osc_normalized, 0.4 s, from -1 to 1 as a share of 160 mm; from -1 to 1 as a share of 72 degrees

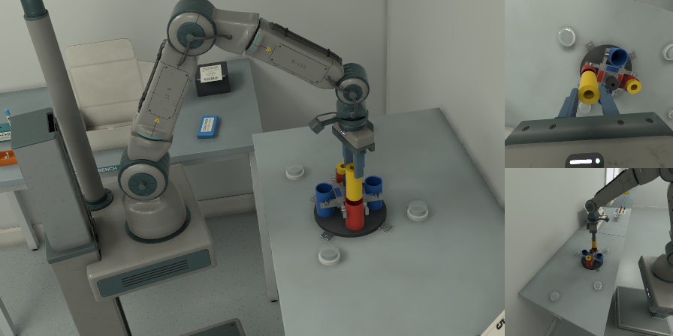R 521 -151 1042, 0 0 -100, -10 100 0, 36. Base. Camera 30 -1281 1976, 17 78 -60, 95 -30 -11

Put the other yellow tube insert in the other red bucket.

[-0.010, 0.003, -0.147, -0.003, -0.009, 0.000, 0.53, 0.000, 0.000, 0.000]
